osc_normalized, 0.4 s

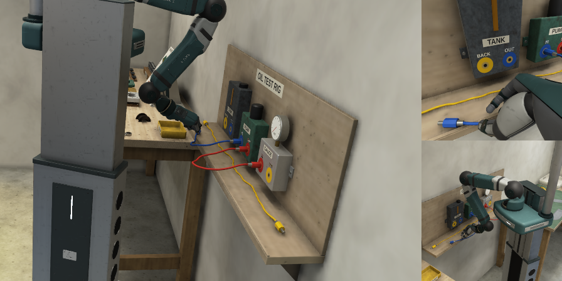R 257 -281 45, 69 -16 -70, -27 -96 -4, 7, tips 15 31 124, 15 63 125, 7 43 74. Base. Camera -1409 -560 584, 94 12 -32, 17 -98 13

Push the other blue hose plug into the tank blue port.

[0.045, -0.011, 0.000, 0.002, 0.029, 0.040, 0.86, 0.000, 0.000, 0.000, 0.000, 0.000, 0.000, 0.000, 0.000, 0.000, 0.000, 0.000, 0.000]
